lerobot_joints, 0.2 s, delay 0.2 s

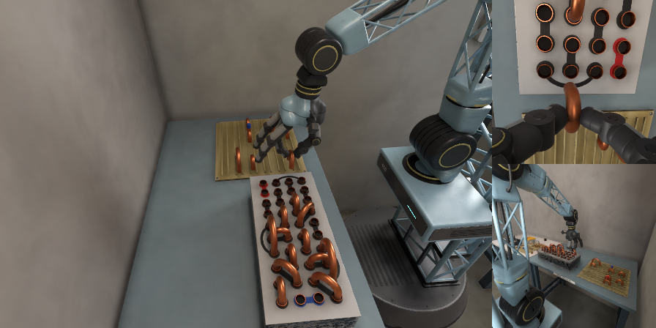R joints -3 -3 4 120 -1 55 7, 543 62 179, 15 0 -99, 99 1 15, 10, tips 0 -18 175, 30 95 177, 0 15 178, -30 95 176. Torso joints 287. Base. Camera 684 685 694, -1 -75 -66, -100 6 -5
{"j1.pos": -3.3, "j2.pos": -3.3, "j3.pos": 4.3, "j4.pos": 119.8, "j5.pos": -0.7, "j6.pos": 55.0, "j7.pos": 7.2, "grip.pos": 6, "thumb_x.pos": 0.0, "thumb_y.pos": -18.0, "thumb_z.pos": 175.5, "index_x.pos": 30.3, "index_y.pos": 95.0, "index_z.pos": 176.5, "middle_x.pos": 0.0, "middle_y.pos": 14.9, "middle_z.pos": 177.7, "ring_x.pos": -30.3, "ring_y.pos": 94.6, "ring_z.pos": 176.2, "t1.pos": 287.5, "forward.pos": 0.0, "left.pos": 0.0, "turn_left.pos": 0.0}

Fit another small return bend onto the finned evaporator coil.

{"j1.pos": -5.9, "j2.pos": -0.5, "j3.pos": 7.3, "j4.pos": 120.6, "j5.pos": -1.6, "j6.pos": 51.3, "j7.pos": 13.3, "grip.pos": 0, "thumb_x.pos": 0.0, "thumb_y.pos": -5.2, "thumb_z.pos": 170.6, "index_x.pos": 30.3, "index_y.pos": 95.2, "index_z.pos": 176.4, "middle_x.pos": 0.0, "middle_y.pos": -4.0, "middle_z.pos": 169.1, "ring_x.pos": -30.3, "ring_y.pos": 94.1, "ring_z.pos": 176.4, "t1.pos": 287.5, "forward.pos": 0.0, "left.pos": 0.0, "turn_left.pos": 0.0}
